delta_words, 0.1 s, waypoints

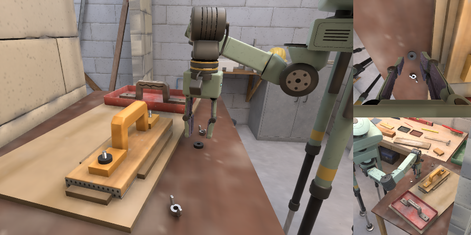R 64 230 481, 0 100 0, -95 0 31, 40. Base. Camera 1169, 1 38 93, 100 -2 0

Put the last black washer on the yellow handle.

R right 1 down 7 near 1 tipaway 0 B500500500
